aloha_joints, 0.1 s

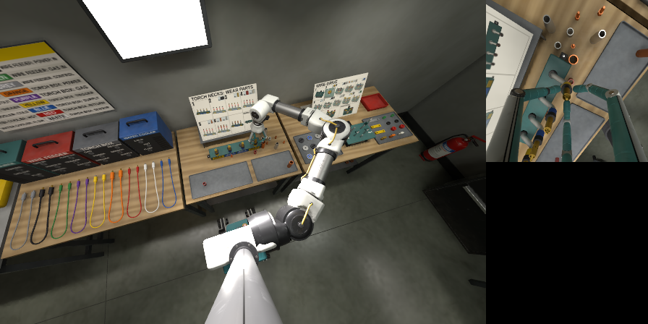R joints 106 51 -117 88 -80 76 37, 555 -270 149, 0 0 -100, -100 7 0, 29, tips 0 -21 199, 18 10 199, -18 10 199. Torso joints 399. Base. Camera 47 -27 1080, 38 -12 -92, -30 -95 0
[1.854, 0.893, -2.034, 1.540, -1.400, 1.331, 0.654, 0.17, 0.000, -0.021, 0.199, 0.018, 0.010, 0.199, -0.018, 0.010, 0.199, 0.399, 0.000, 0.000, 0.000]

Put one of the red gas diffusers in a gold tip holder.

[1.890, 0.900, -2.020, 1.548, -1.387, 1.371, 0.675, 0.20, 0.000, -0.023, 0.199, 0.021, 0.012, 0.199, -0.020, 0.012, 0.199, 0.399, 0.000, 0.000, 0.000]
